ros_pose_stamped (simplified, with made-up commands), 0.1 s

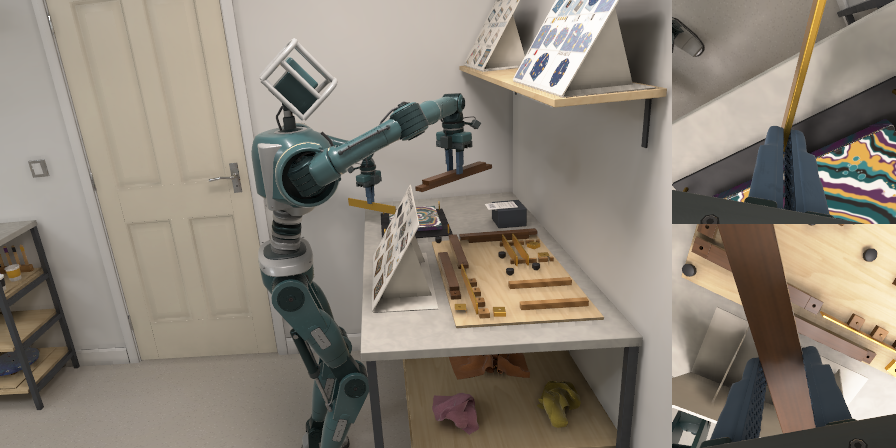R 533 -63 336, 0 0 -100, 46 -89 0, 29. L 349 454 113, 0 0 -100, 80 60 0, 4. Base. Camera -52 -1654 770, 11 94 -33, 98 -15 -11
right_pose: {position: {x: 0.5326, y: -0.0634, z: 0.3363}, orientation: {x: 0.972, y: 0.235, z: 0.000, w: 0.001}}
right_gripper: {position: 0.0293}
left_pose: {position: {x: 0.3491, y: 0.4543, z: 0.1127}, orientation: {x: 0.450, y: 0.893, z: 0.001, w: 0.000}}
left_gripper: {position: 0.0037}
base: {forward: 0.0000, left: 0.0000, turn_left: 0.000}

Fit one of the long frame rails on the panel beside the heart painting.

right_pose: {position: {x: 0.5323, y: -0.0640, z: 0.3369}, orientation: {x: 0.972, y: 0.234, z: 0.001, w: 0.000}}
right_gripper: {position: 0.0190}
left_pose: {position: {x: 0.3489, y: 0.4539, z: 0.1132}, orientation: {x: 0.450, y: 0.893, z: 0.002, w: 0.000}}
left_gripper: {position: 0.0003}
base: {forward: -0.0003, left: 0.0001, turn_left: 0.015}
